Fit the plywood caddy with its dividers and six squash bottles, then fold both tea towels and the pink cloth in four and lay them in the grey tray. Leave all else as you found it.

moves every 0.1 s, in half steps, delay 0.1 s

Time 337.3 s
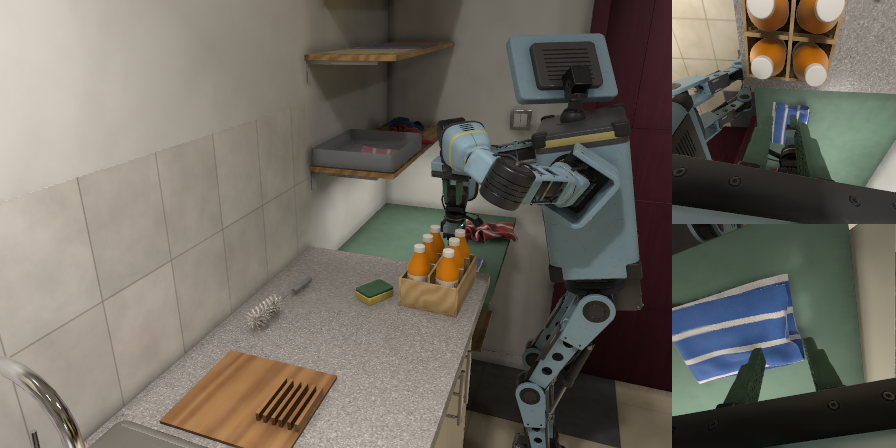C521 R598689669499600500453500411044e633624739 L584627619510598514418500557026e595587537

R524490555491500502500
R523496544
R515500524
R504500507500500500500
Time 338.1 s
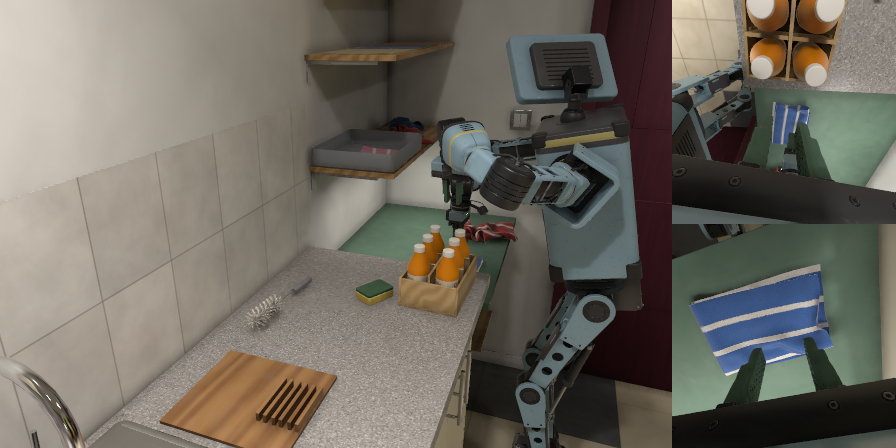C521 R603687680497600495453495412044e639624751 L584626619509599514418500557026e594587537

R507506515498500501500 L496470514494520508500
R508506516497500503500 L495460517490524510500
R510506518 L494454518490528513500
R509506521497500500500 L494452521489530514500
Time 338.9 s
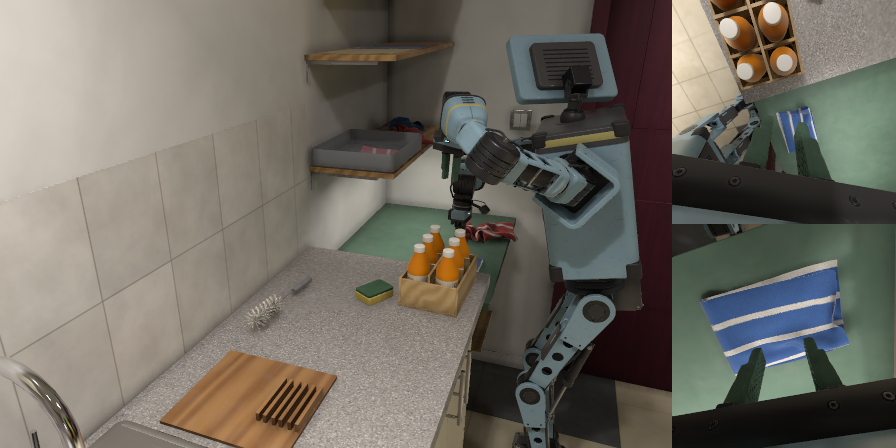C521 R607690688496600492454491412044e646624759 L581608626494600499446497584026e589572553

R509506521496500501500 L491454520489530514500
R509506521 L491460520491530515506e506464526
R509506521498500501500 L489470522497532515500e506476513
R509506521497500503500 L488478520501534514505e502490506
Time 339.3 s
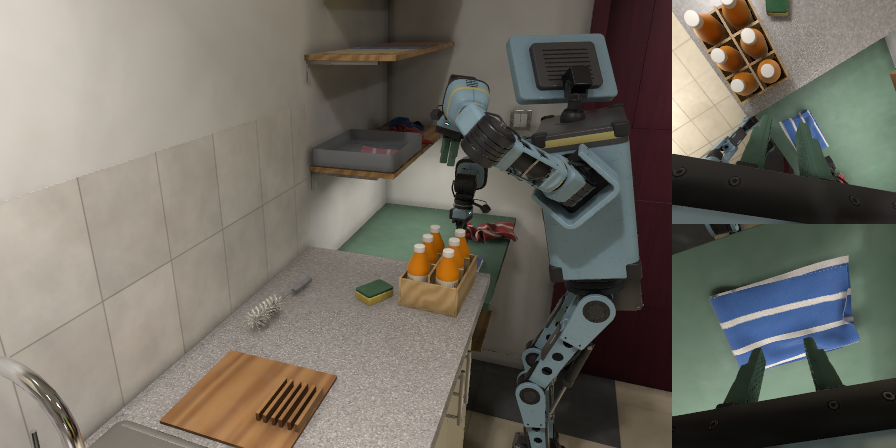C521 R609691692495599489454488412044e650625764 L579599631483598495468499595032e589566559

R508504519 L488482520504534512500e501496502
R512510521497500500500 L486486521504532512505
R509508521497500503500 L488484523506532513500
R508506522497500503500 L489484522506534513505
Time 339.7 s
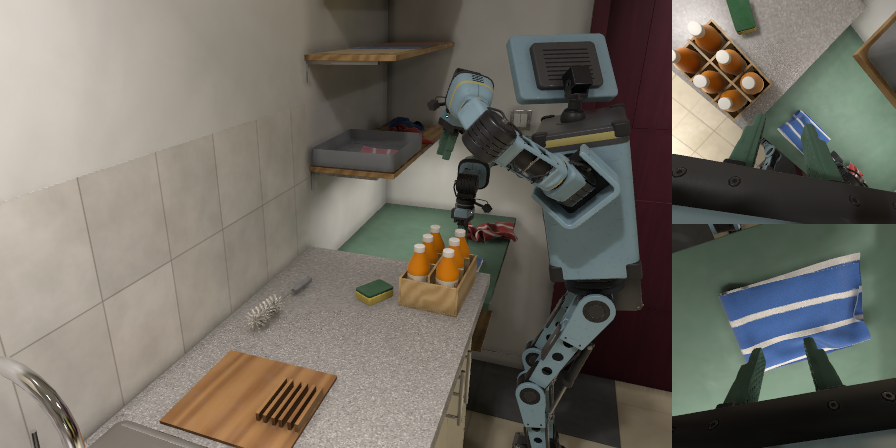C521 R611692697493599487454485412044e656625768 L577595636473596504492494600042e589566560

R511506520 L489486522506534513500
R511506520497498500500 L489484522506534513504
R509506521497500503500 L489484522506532513500
R509506521497500503500 L491484523504532512505
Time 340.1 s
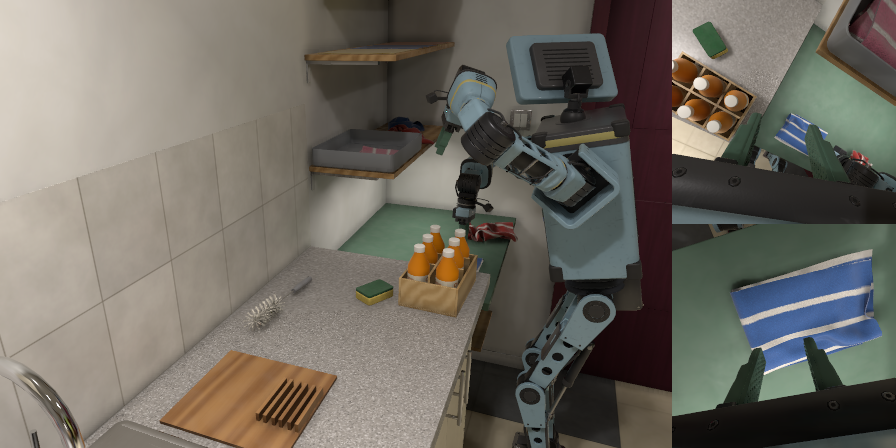C521 R613693701492599485455483412044e661626772 L575592641466593516519490598051e588567559

R509510521497500503500 L491484523503534513500
R508512519496500501500 L491484523504534515505e502502493
R508514516496500501500 L491486523506532513500
R507516515 L492484522506532513505
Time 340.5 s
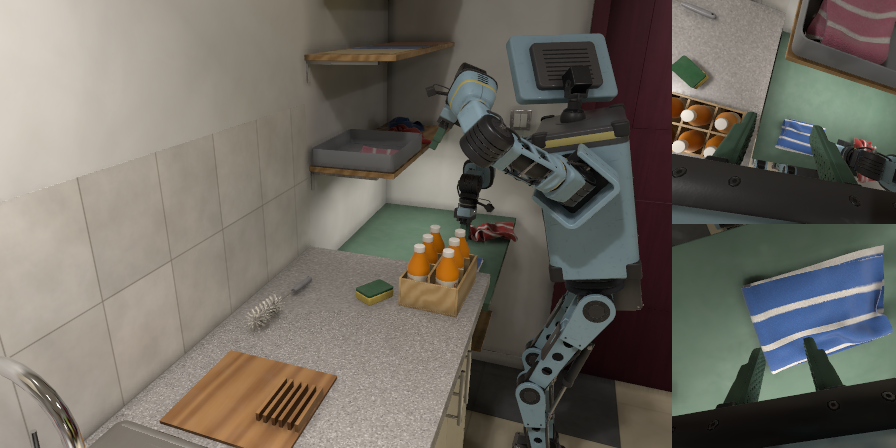C521 R615696705491598482455480413044e666627775 L573588646463589527543491590061e588568558

R506520513 L489484522504534512500
R504522512 L491482523504534512505
R504522507 L491484523506534513500
R502524506 L492484522506534513505
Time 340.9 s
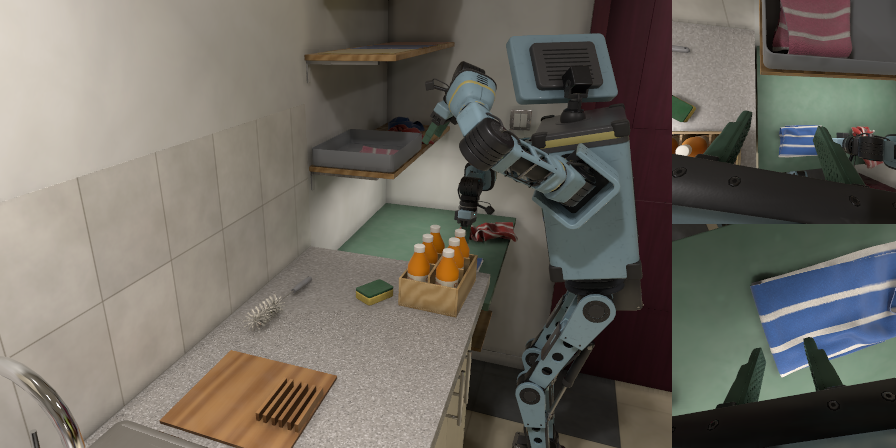C521 R617700708490598482455479413044e668629776 L571585651463584540565492576071e587571558

R501524502 L492484522506532513500
R500524500 L493484523504532512503
R500522500 L494486521504528512500
R500518500 L495490517503524510500
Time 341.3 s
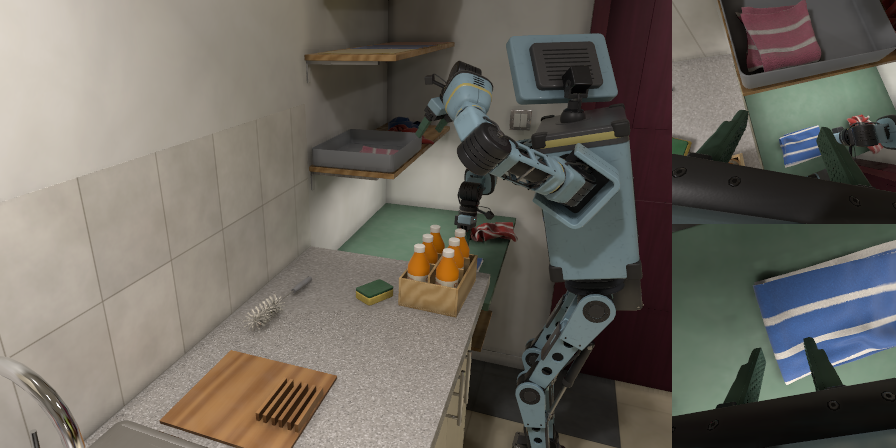C521 R617705708491598482455479413044e669631775 L569581655467579552582497557079e586573558

R500512500 L496492511504518507500
R500508500 L498494507501512504500
L500496503501506502500
hold
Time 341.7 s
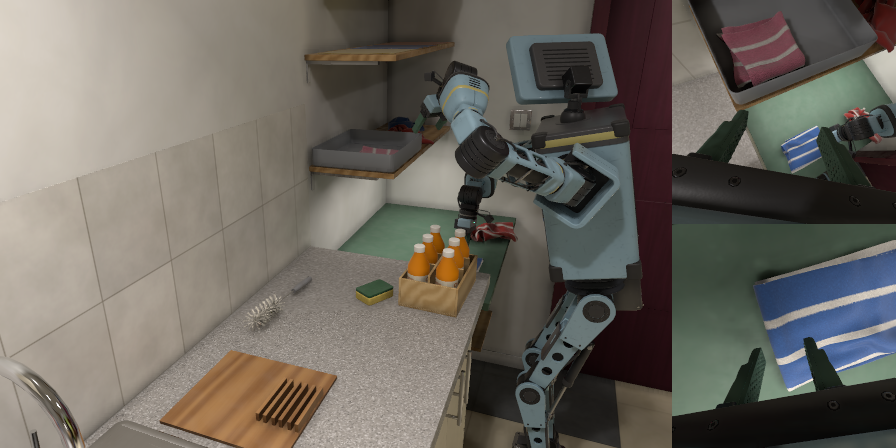C521 R617707708491598482455479413044e669632775 L569580658470577557588500547079e585574558

hold
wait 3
L502502499
hold
L500500500
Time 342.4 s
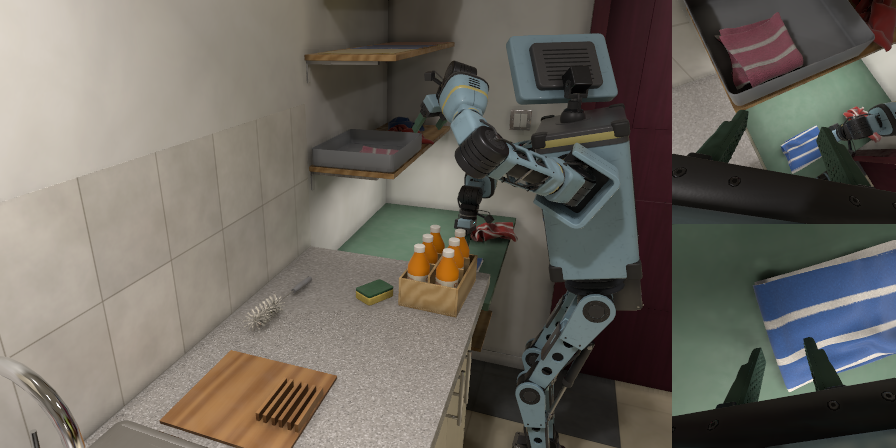C521 R617707708490598482455479413044e669632775 L569580658470576557588500547079e585575558

hold
hold
R500514500
R500524500
R502526499
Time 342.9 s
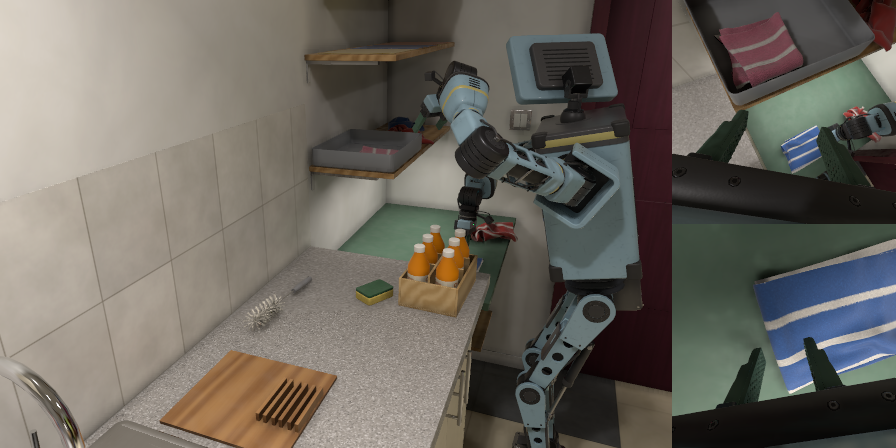C521 R617710708491598482455479413044e669633774 L569580658470576557588500547079e585575558

R500518500
R500512500
R500506500
hold
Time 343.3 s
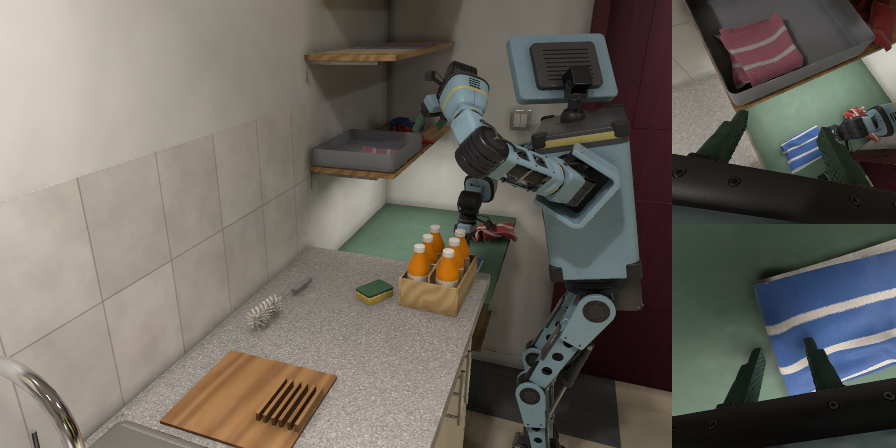C521 R617712708490598482455479413044e669635774 L569580658470576557588500547079e585575558

hold
R500504497497500503497
R498504494494500502492
R496504493493500504500
R495502491491500505494 L500500500
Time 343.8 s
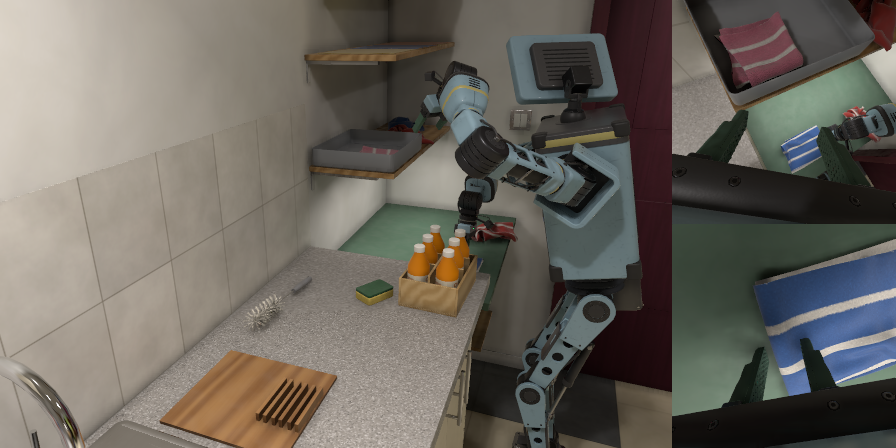C521 R617712708490597480455478414037e670635774 L569580658470577557588500547079e585575558

R494504489489498506500
R495502491489500506495
R494504489488500507500
R495504491488500507490
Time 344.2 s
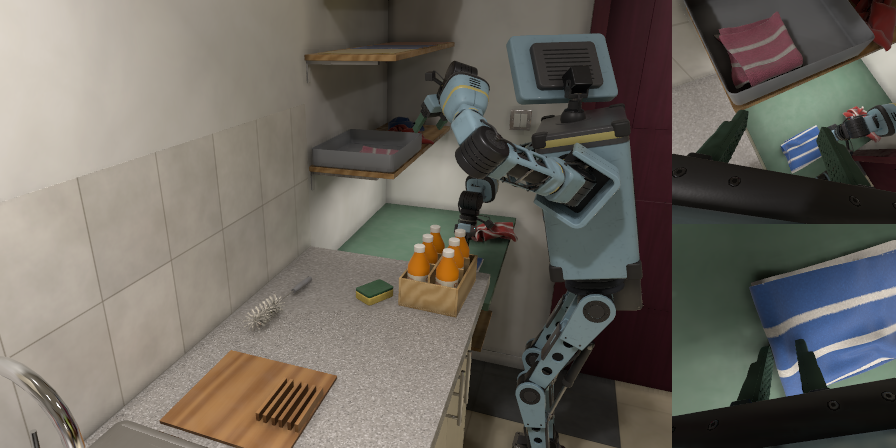C521 R616712707487596474456471415027e672635775 L569580658470576557588500547079e585575558

R494504489484500508494
R494502492484500508496
R495504494484500508490
R495502494486500509484
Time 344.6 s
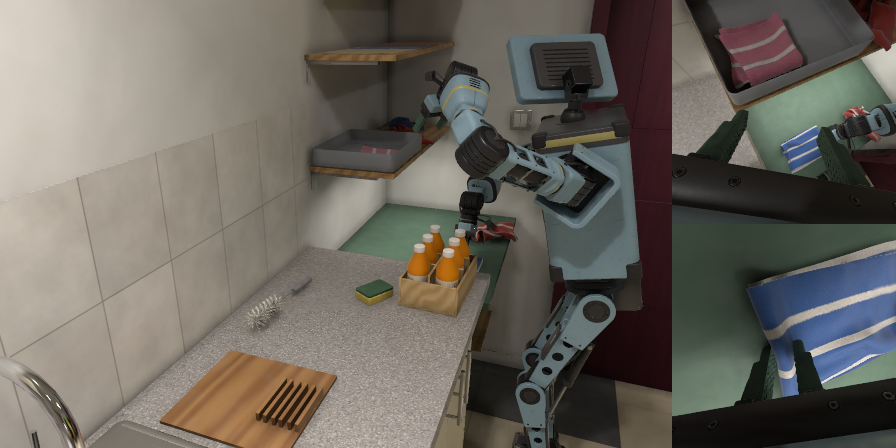C521 R616712705482592464458460419013e676637777 L569580658470576557588500547079e585575558

R496502495
hold
hold
R500504497499500498500
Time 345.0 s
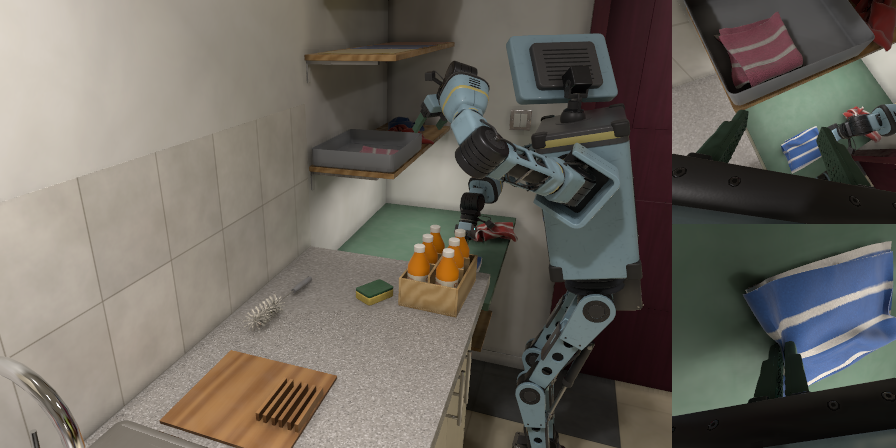C521 R615712705478589460459455421003e678637777 L569580658470576557588500547079e585575558

hold
hold
hold
hold
